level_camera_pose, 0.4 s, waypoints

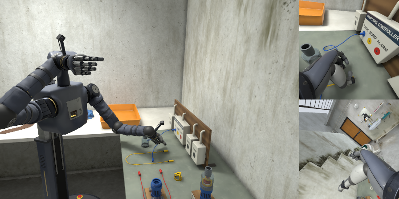R -199 64 779, 100 -1 0, 0 -2 -100, 96, tips 15 -12 123, 21 106 124, 4 106 125, -13 107 122, -28 104 102. L 124 697 1306, 66 75 5, 22 -12 -97, 13, tips 17 -27 106, 18 -67 108, 6 -44 74, -10 -40 66, -22 -39 59. Base. Camera 748, 0 27 96, 100 -2 0
R450516445600499500500498400096t500500500i500500500m500500500r500500500l500500500 L531674576566575505522488403013t500500500i500500500m500500500r500500500l500500500 B500500500

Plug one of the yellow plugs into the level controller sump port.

L528676566569570516523499403013t499500500l500501499
